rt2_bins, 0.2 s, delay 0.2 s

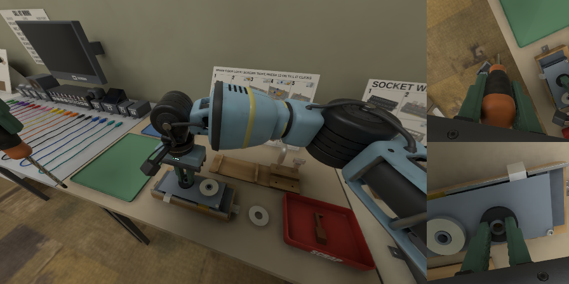R 471 61 74, -1 1 -100, 35 94 1, 19. L 405 299 304, 1 0 -100, 50 -86 1, 29. Base. Camera 224 -4 419, 76 -4 -65, -5 -100 0

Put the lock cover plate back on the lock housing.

0 127 128 126 128 128 128 255 128 128 128 128 128 128 255 128 128 128
